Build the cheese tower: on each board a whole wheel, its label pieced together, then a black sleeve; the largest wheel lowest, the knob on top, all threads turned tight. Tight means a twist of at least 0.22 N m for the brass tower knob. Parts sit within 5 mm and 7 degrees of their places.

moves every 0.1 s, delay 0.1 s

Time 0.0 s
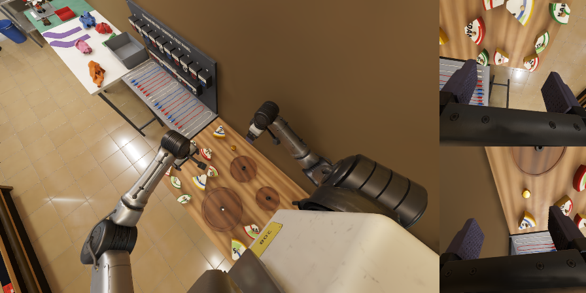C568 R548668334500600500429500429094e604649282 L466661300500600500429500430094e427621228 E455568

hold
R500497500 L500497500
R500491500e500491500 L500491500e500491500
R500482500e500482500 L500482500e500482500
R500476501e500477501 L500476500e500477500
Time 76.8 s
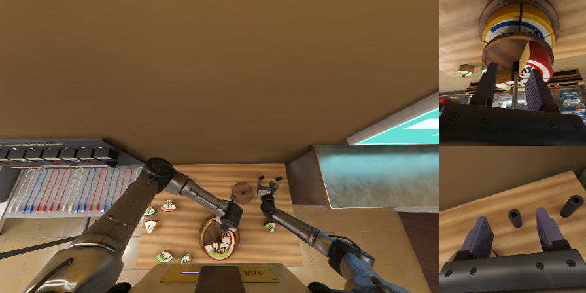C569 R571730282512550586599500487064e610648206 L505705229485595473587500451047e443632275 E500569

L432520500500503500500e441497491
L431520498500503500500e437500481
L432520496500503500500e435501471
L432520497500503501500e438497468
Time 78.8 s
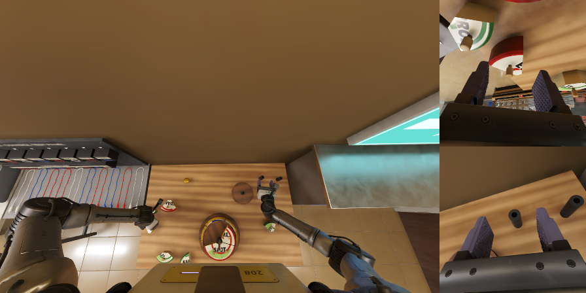C569 R571729282512550586599500487064e610648206 L404735225481595476579500439064e373619240 E500569

L491516488
L495516492500500500460
L498510497500500500464
hold
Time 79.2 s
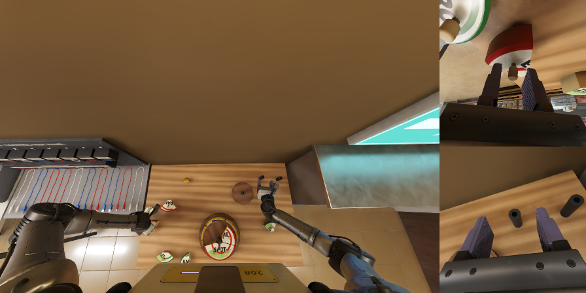C569 R571729282512550586599500487064e610648206 L399741219481595476579500439028e374623237 E500569

L499500501
hold
L500500500
L500498500
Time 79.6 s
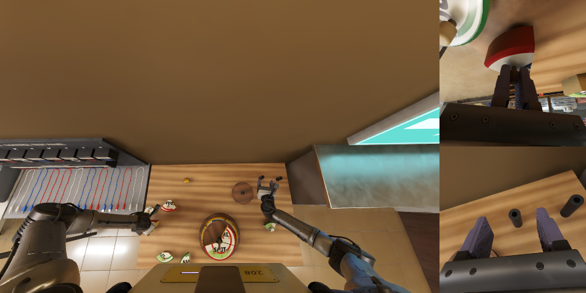C569 R571729282512550586599500487064e610648206 L399742219481595476579500439012e375624237 E500569

L500486500
L500471500
L502455500500498500500
L509447499499495500500
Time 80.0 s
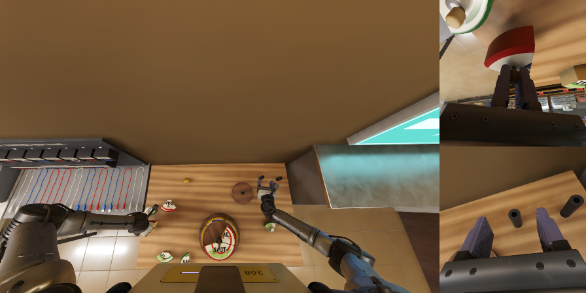C569 R571729282512550586599500487064e610648206 L399734219481595476579500439012e371619236 E500569

L529453497499487500500
L548466495500478500500
L561479493500472500500
L565486493500469500500
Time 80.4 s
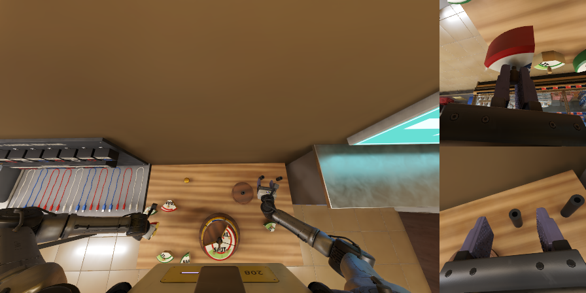C569 R571730282512550586599500487064e610648206 L413716217487595472591500459012e365610234 E500569

L566488494500468500500
L566488494500468500500
L565488494500469499500
L565488494500469499500
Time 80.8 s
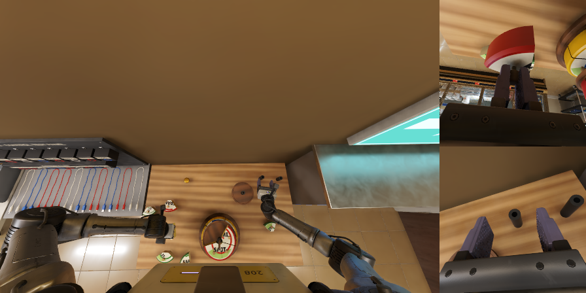C569 R571729282512550586599500486064e610648206 L445710214503595470599500511012e374624233 E500569

L565488494500469500500
L563489495500470500500
L555493495500475500500
L546496495500482500500
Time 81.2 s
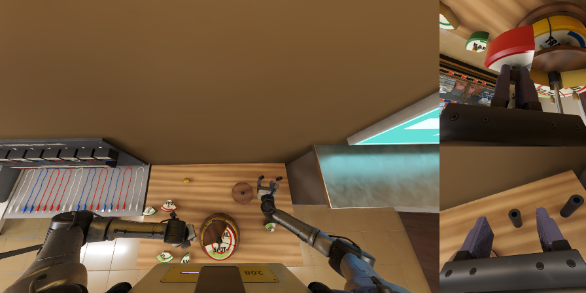C569 R571729282512550586599500486064e610648206 L471706212515595473586500551012e386638229 E500569

L536501495500489499500
L527505495500495499500
L514504497
L505501499
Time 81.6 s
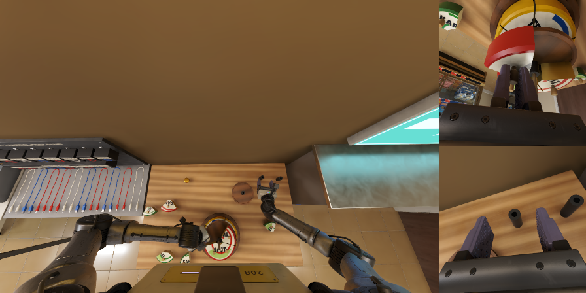C569 R571729282512550586599500486064e610648206 L483707210519595475581500559012e394644227 E500569

hold
hold
L510504498
L519508495
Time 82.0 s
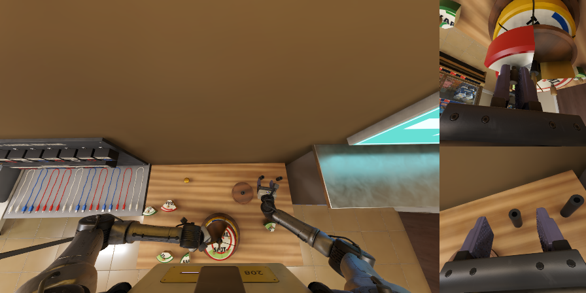C569 R571730282512550586599500487064e610648206 L485707210519595475581500559012e397646227 E500569

L520508495
L512507497
L505508499
L502509499500500500515
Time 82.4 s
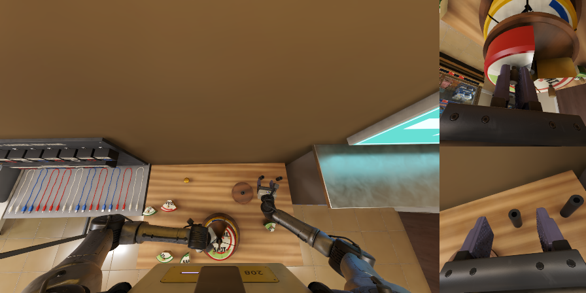C569 R571729282512550586599500487064e610648206 L491711208518595475581500559012e402650227 E500569

hold
hold
hold
hold
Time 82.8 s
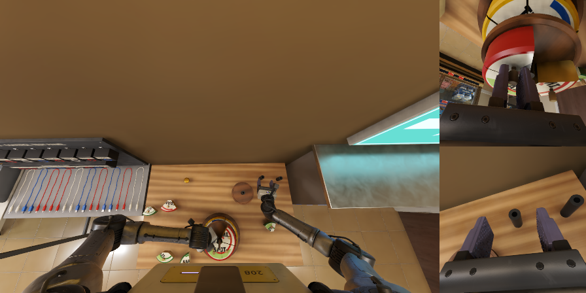C569 R571730282512550586599500487064e610648206 L491712208518595475581500559024e403650226 E500569

hold
L499498500
L494487502
L487477505501500501537
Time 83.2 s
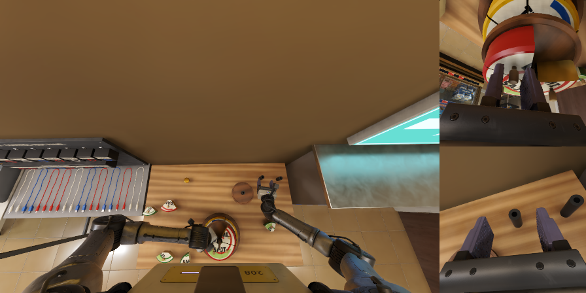C569 R571729282512550586599500487064e610648206 L491711208519595475581500559027e403650226 E500569

L473484514504499504500
L460498523508499506500
L448512531511499508500
L443521535512498509500
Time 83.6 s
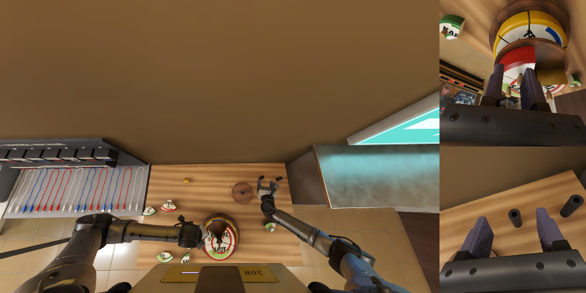C569 R571729282512550586599500487064e610648206 L477707215513598483580500560028e394644228 E500569

L441524537513498510500
L441524537513498510500
L440524537513498510500
L440524536513499510500e483482501
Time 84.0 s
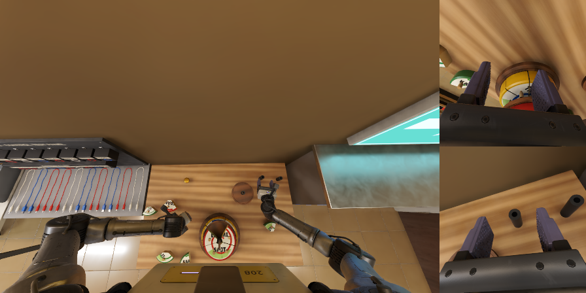C569 R571729282512550586599500487064e610648206 L449718233497600504578500563064e379632227 E500569

L442522536512499510500
L445521535512498510500
L455517528510498508500
L468512518507499506500
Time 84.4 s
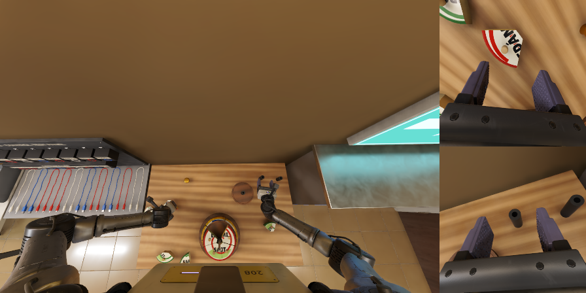C569 R571730282512550586599500487064e610648206 L426727247483596521577500564064e374627228 E500569

L484506510
L496502503501500501500
hold
hold
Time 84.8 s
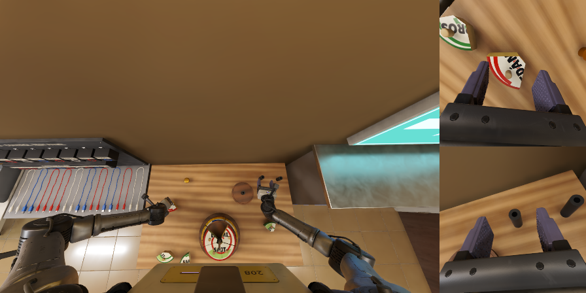C569 R571730282512550586599500487064e610648206 L422729250480595524577500564064e374627227 E500569

hold
L503510495500500500467
L506521491
L506524492
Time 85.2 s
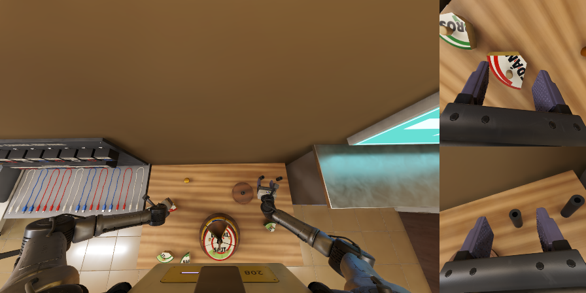C569 R571730282512550586599500487064e610648206 L423733248480595523576500564058e377630227 E500569

L503520497
L499518500
L499516501500500500460
L498510501
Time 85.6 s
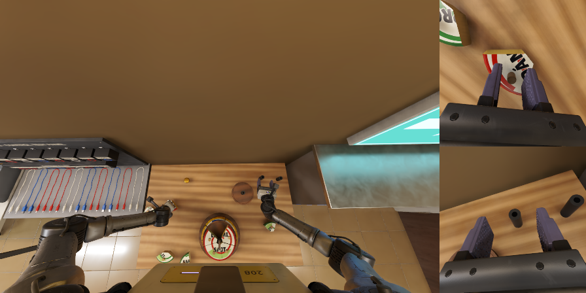C569 R571730282512550586599500486064e610648206 L423742247480595523576500564023e381635226 E500569

hold
hold
L500497500
L500485500
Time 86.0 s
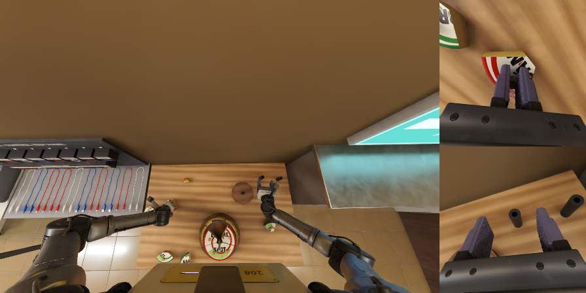C569 R571730282512550586599500487064e610648206 L423742247480595523577500564012e381635226 E500569

L501469501500499500500
L503452500500496500500
L507443499500491500500e479477501
L516456496500479500500e493492501
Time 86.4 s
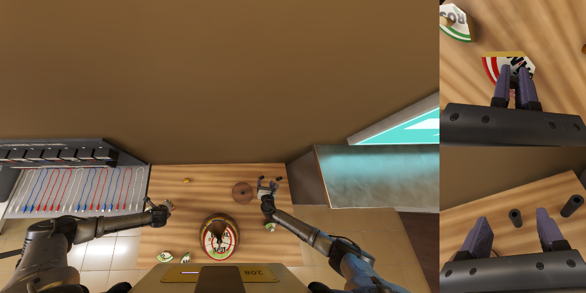C569 R571730282511550586599500487064e610648206 L425724247479595522572500569012e373626226 E500569

L525474493500467500500
L531487491500461500500
L530493491500461500500
L530495492500461500500
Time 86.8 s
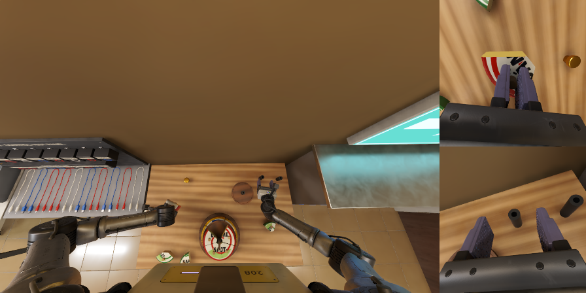C569 R571729282512550586599500487064e610648206 L434716244471595511534500594012e377630225 E500569

L531494492500461500500
L531494492500461500500
L531494492500461500500
L531495492500461500500
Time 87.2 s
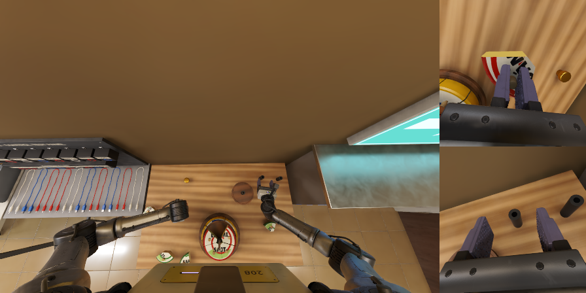C569 R571729282512550586599500486064e610648206 L449713241471595491470500595012e389643220 E500569

L532495492500461500500
L532494492500461500500e524516486
L532494492500461500500
L532494493500461500500
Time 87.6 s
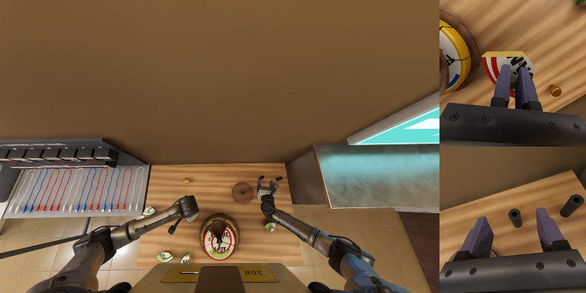C569 R571730282512550586599500487064e610648206 L463711237481595476422500563012e400650213 E500569

L533494492500461500500
L533494493500461500500
L533494494500462500500
L533494494500461500500
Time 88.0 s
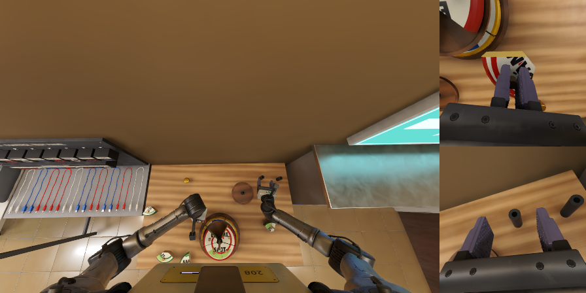C569 R571730282512550586599500487064e610648206 L477708234497595469400500510012e411656202 E500569

L534494494501461500500
L533494494501461500500
L532494494500462500500
L531495492500463500500
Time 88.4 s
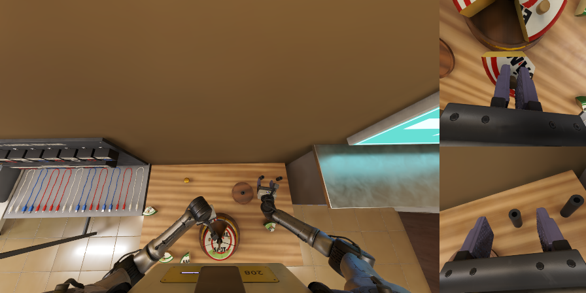C569 R571730282512550586599500487064e610648206 L489706232512595472408500460012e422658192 E500569

L529497490500466500500
L521502483500477500500
L512505479501490500500e505494478
L505504484501497500500
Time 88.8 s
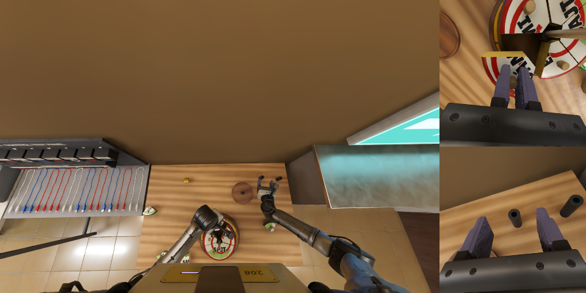C569 R571730282512550586599500487064e610648206 L500706225523595479433500426012e434655175 E500569

hold
hold
hold
R501512507500500500478 L501505493
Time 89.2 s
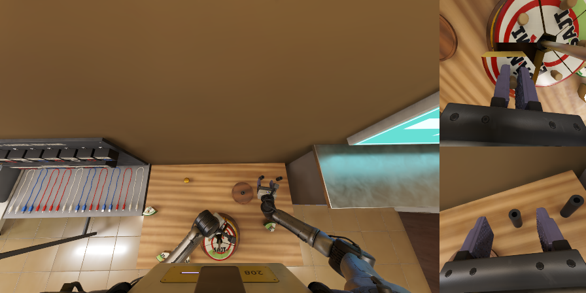C569 R571729282512550586599500487064e610648206 L501707223523595480433500425012e434655174 E500569

R502523514 L502509487
R501525518 L501509487
R501521517 L501508491
R502517516 L501508495
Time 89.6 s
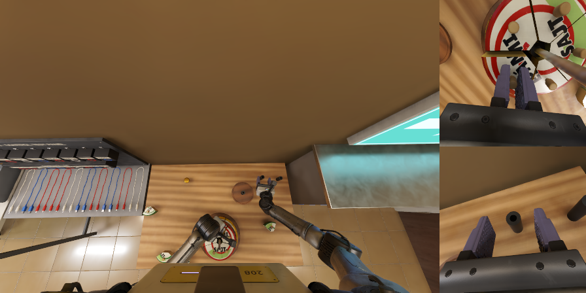C569 R572738288511550586599500487053e604651211 L501710219523595480433500426012e433654172 E500569

R502513513500500500460 L501507498500500500515
R501507507500500500460 L500504500
R500502502499500500467
hold
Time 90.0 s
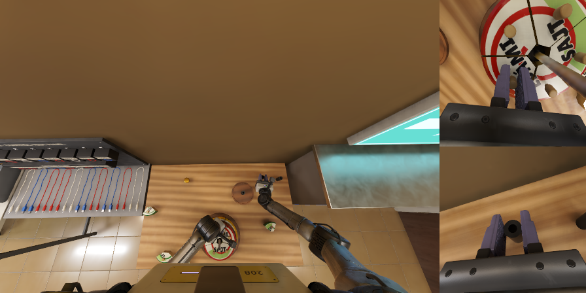C569 R572742293511550586599500487022e598653216 L502712218523595480433500426012e434654171 E500569

hold
hold
R500498500 L500498500
R500486500 L499486505
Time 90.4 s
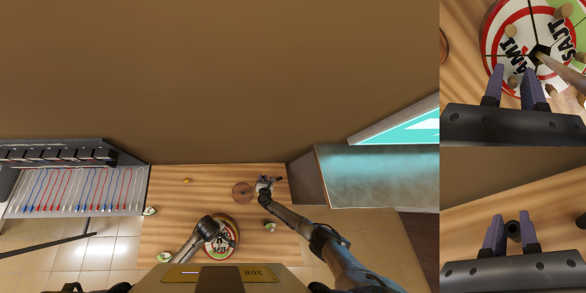C569 R572742293511550586599500487022e599653216 L502712218523595480433500425027e433654171 E500569

R500469500 L495474510500501500537
R499452499e535482488 L484468515501506501500
R495442495501499500500e538478488 L470469518501513502500
R485442483e532480484 L454474523502520503500
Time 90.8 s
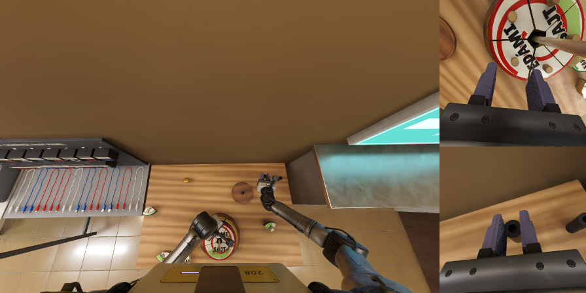C569 R571724291511551585599500487022e612646211 L495700224520596479427500432054e429655175 E500569

R475448471501498500500 L442481527504525503500
R466456462 L434492528505528503500
R463461458501498500500 L433502529505529503500e439485536
R463463456501498500500 L436512529504527502500e442480532
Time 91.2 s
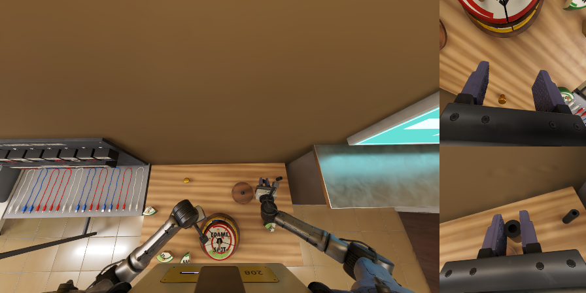C569 R561706279509550586599500489022e618642205 L472695234509597480408501460064e412653185 E500569

R463463456501498500500 L442518527504524501500e452478525
R462464456500498500500 L455517521504519501500e465481517
R462464456500498500500 L469512514503513501500
R463463456501498500500 L484507507501507500500
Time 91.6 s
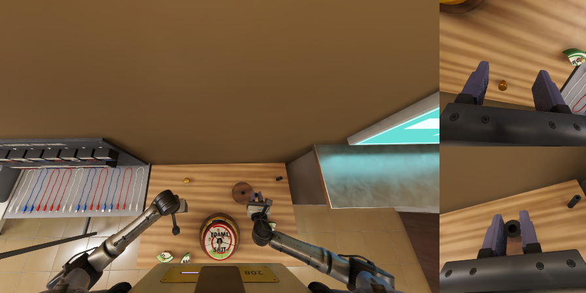C569 R543688258506551586600500493022e615643192 L449702245501599484400500494064e389643197 E500569

R463463456501498500500
R463463456501497500500 L500500500
R462463456
R462464456500498500500
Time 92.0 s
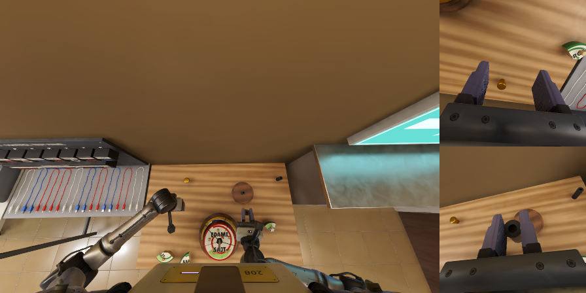C569 R530674241503550586600500496022e608645183 L447702246501599484400500496064e388643198 E500569

R462465456500498500500e468504470
R464469458501498500500 L500500500
R467475462501498500500
R471486466
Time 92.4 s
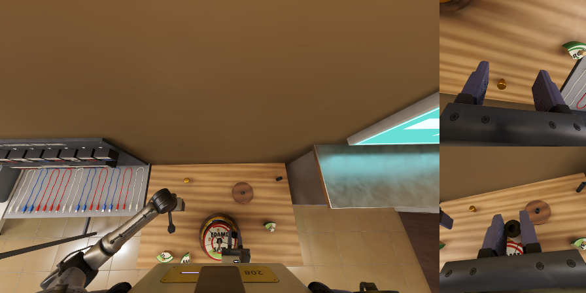C569 R512659221501550587600500499022e592646166 L447703246501599484400500496064e388643198 E500569

R475496471500499500500
R478502475
R482505479
R489504487
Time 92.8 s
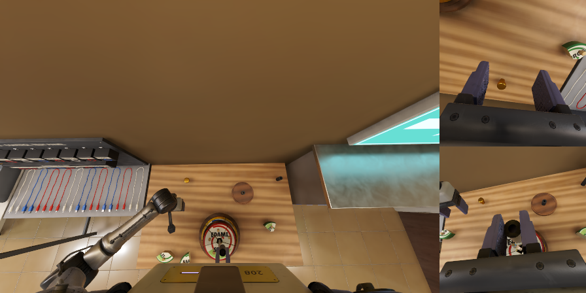C569 R504659211500550587600500500022e585646160 L447703246501599484400500496064e388643198 E500569

hold
hold
hold
R500505500e502503505
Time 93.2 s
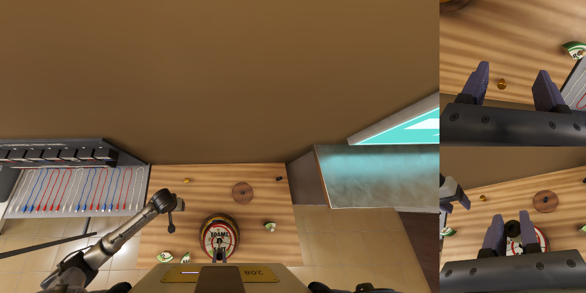C569 R502660209500550587600500500022e583645159 L448703246501599484400500496064e388643198 E500569

R499510499
R499512500
R500512500
R501512500
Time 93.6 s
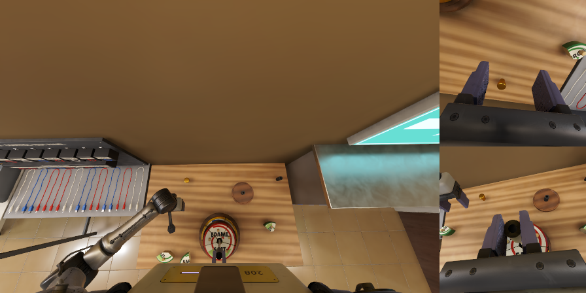C569 R502664209500550587600500500022e583646161 L447703246501599484400500496064e388643198 E500569

R500512500
R500508500
hold
hold
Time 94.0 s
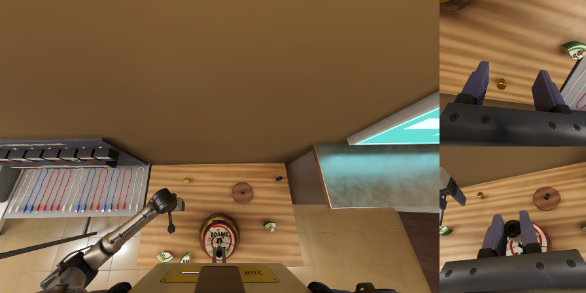C569 R502667209500550587600500500022e583647161 L447703246501599484400500496064e388643198 E500569

hold
R500514500
R500530500
R500540500
R500543500
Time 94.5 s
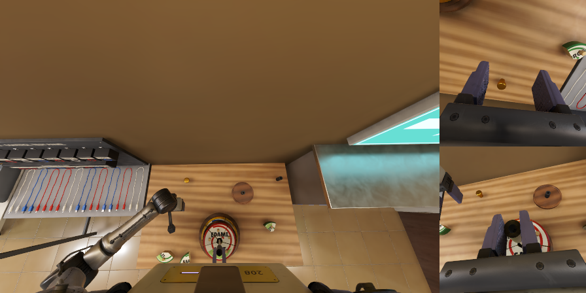C569 R502676209500550587600500500022e583648164 L447703246501599484400500496064e388643198 E500569

R500545500e497508513
R501544500
R500536500
R500528500
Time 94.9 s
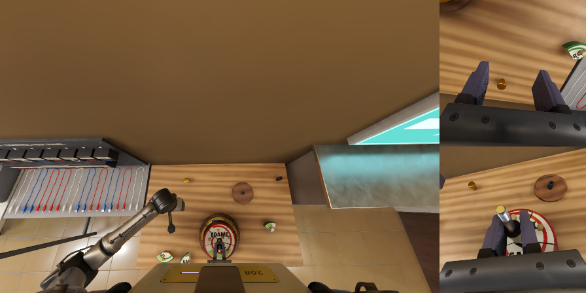C569 R502692209500549587600500500022e581650167 L448702246501599484400500496064e388643198 E500569

R500520500
R501514500
R500508500
R500503500
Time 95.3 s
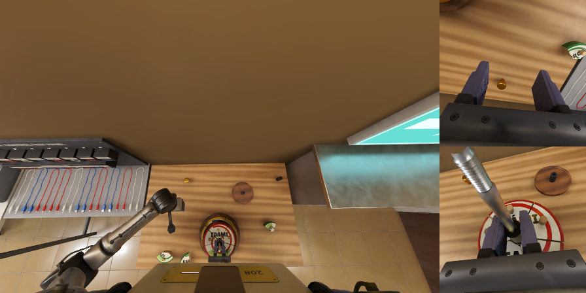C569 R502702209500550587600500500022e579652169 L447702246501599484400500496064e388643198 E500569

hold
hold
R500504500
R500509500500499500520
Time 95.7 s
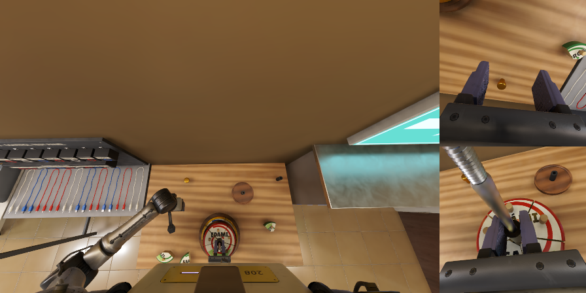C569 R502703209500550587600500500022e579652169 L447702246501599484400500496064e388643198 E500569

R500507500
hold
hold
hold
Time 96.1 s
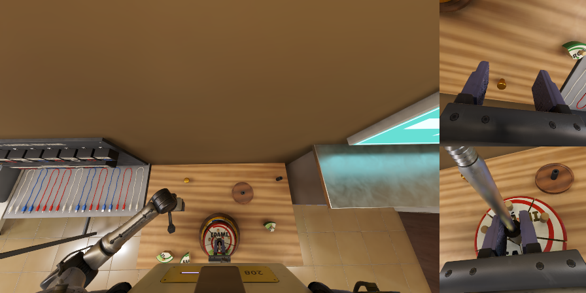C569 R502705209499550587600500501023e578652170 L447703246501599484400500496064e388643198 E500569

hold
hold
R500500500
R500499498 L499499498501500500500
R500492488 L496495488502502500500
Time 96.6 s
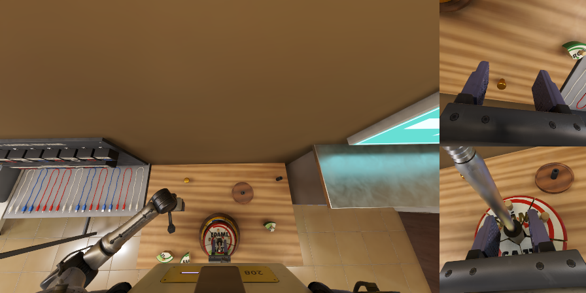C569 R502705209499550587600500501042e578652170 L447702246501599484400500496064e388643198 E500569

R501485475 L491491475504504500500
R506481467499501500500 L486488459506506500500
R514482467499501500522 L482488448508507500500
R534489473499502500500e530486490 L480494443509508500500
